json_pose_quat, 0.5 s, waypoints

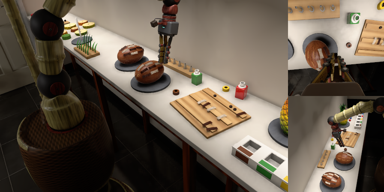R 546 20 1002, -25 -9 -96, 16 -99 6, 11. Base. Camera 48 -921 1510, 30 77 -55, 90 -43 -11
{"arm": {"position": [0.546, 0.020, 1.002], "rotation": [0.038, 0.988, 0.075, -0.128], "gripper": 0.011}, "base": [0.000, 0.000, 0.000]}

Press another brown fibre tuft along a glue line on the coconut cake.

{"arm": {"position": [0.547, 0.110, 0.998], "rotation": [0.037, 0.983, 0.089, -0.154], "gripper": 0.009}}
